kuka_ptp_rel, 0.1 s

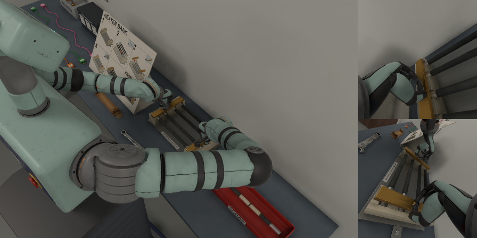R joints 65 53 -94 94 82 -24 6, 452 -138 61, -1 0 -100, 52 86 -1, 3, tips 14 27 90, 16 48 91, 6 37 55. L joints 40 25 -56 92 40 -99 107, 484 90 60, 0 1 -100, -97 -23 0, 2, tips 17 -29 90, 16 -49 91, 5 -38 52. Torso joints 392. Base. Camera -108 -540 1011, 46 44 -77, 68 -74 -1

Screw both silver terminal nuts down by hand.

R: PTP_REL {A1 -5.30, A2 -0.76, A3 6.32, A4 2.82, A5 -10.51, A6 -9.45, A7 18.11}
R: GRIP(0.0)
R: SET_thumb({thumb_x 0.0, thumb_y 1.3, thumb_z -0.2})
R: SET_index({index_x 0.4, index_y -1.0, index_z -0.4})
R: SET_middle({middle_x 0.0, middle_y 0.5, middle_z -1.4})
L: PTP_REL {A1 1.23, A2 3.32, A3 -1.94, A4 0.69, A5 1.12, A6 8.81, A7 -9.65}
L: GRIP(0.2)
